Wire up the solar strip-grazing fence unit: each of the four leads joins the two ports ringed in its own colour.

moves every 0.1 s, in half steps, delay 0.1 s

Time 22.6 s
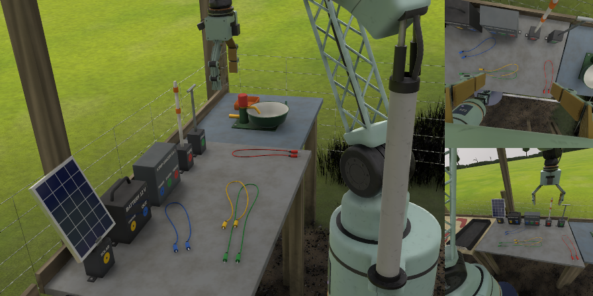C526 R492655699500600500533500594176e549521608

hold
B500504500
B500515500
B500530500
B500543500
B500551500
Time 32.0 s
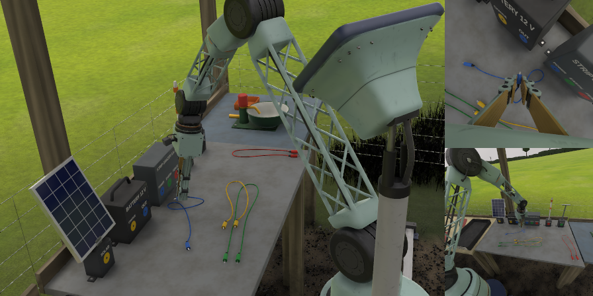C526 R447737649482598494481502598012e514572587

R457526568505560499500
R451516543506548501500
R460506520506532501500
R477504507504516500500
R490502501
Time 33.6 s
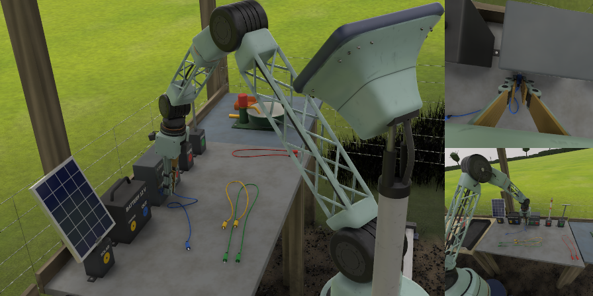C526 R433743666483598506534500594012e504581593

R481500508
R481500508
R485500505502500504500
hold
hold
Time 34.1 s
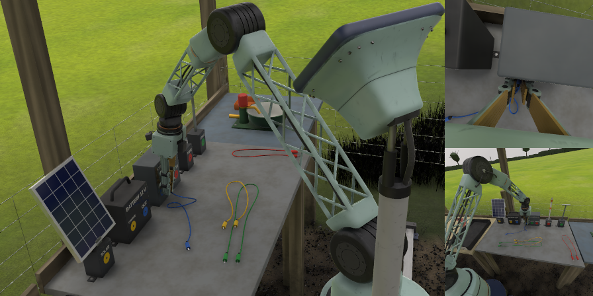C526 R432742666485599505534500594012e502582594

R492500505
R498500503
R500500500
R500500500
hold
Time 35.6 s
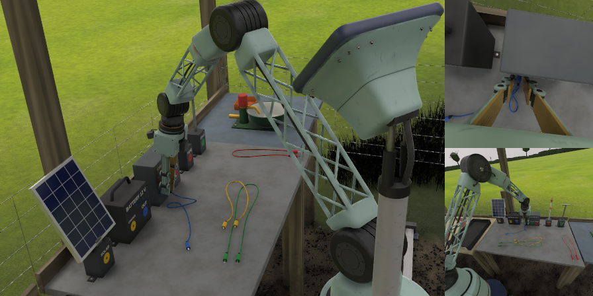C526 R433740666483598506532500595027e505579592

R537448443500448500500
R535468426498432499500
R532480412498426499500
R528492407497424498500
R524498398497420498500
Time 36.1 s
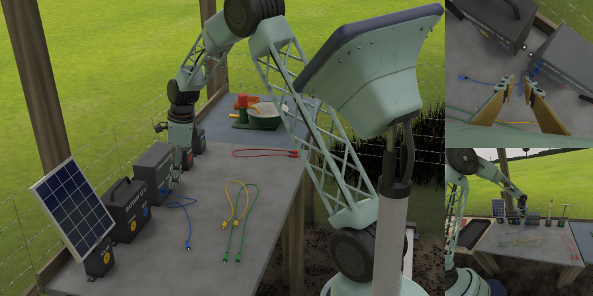C526 R442727650481598499484498599027e515568582

R523502395497416498500
R523506392497414498500
R521512391496414495500
R519514390496414495500
R518518392495416497500
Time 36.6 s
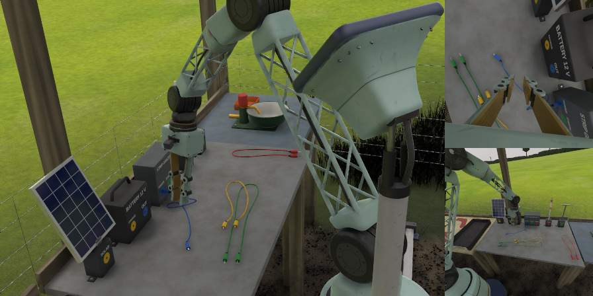C526 R448728623488598487420498560027e516563572

R518522396495418497500
R515524404497422498500
R511526423497436498500
R509526447497454498500
R503522472497472498500
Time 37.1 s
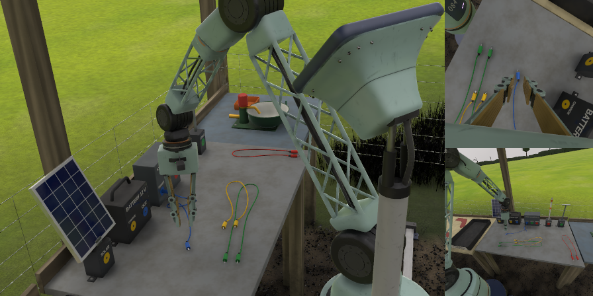C526 R453733597501599483400499493027e511561562

R502514489496486500500
R501506498
hold
R500500500500500500500
R500500500
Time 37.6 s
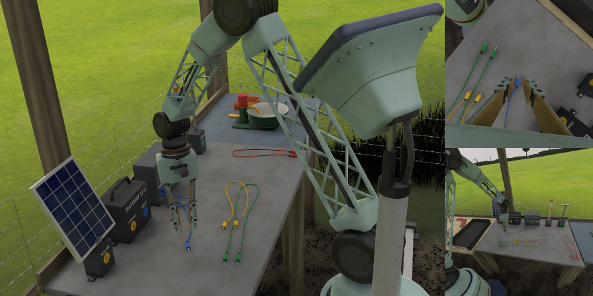C526 R453737594504598481402500480027e508562562

hold
hold
R497522510
R496544519
R496568523
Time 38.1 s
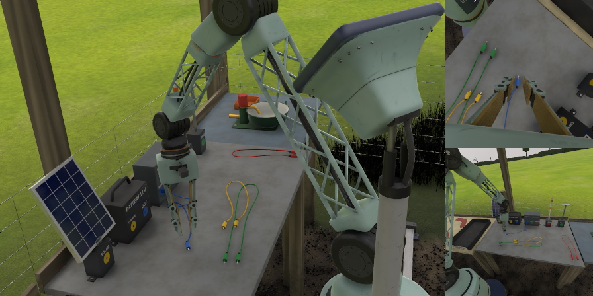C526 R453738594504598482402500479027e507563563

R497570517500498500500
R496556511
R500530504
R502508501
R500504500
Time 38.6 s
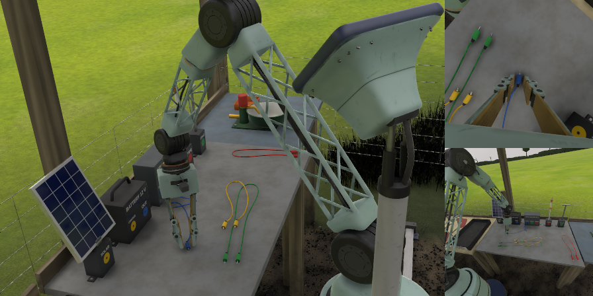C526 R452753598505598481402500478027e499572572

hold
R500500500500500500472
hold
hold
hold
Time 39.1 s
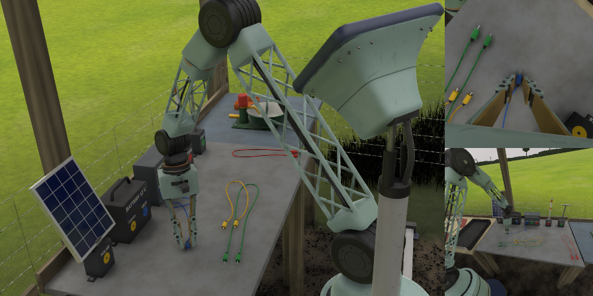C526 R452753598504598481402500478016e499572572

hold
hold
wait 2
R500494500500510500500
R500484500500524500500
R498466503500548500500
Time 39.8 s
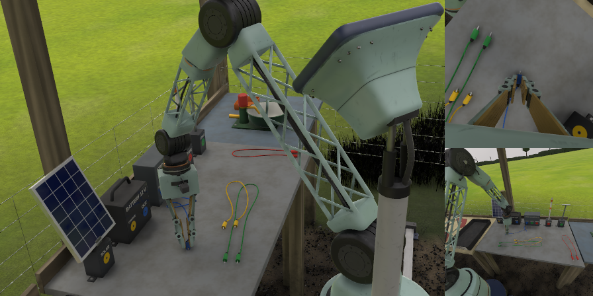C526 R452753598504598481402500481012e499571572

R495450513500570500500
R487446530500580500500
R477454547499582502500
R469468560500584500500
R465480566500584500500
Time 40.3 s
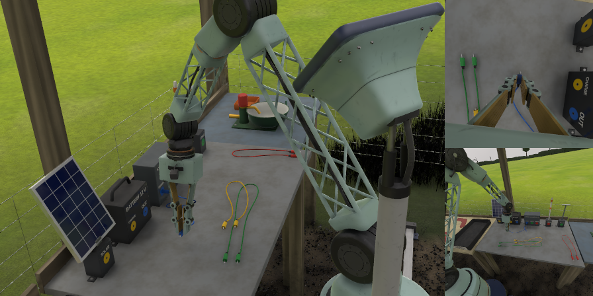C526 R449741604492598483409500542012e509565569

R462490563502582501500
R462498564503580502500
R461504558503576502500
R461510554503572502500
R459512545504568500500
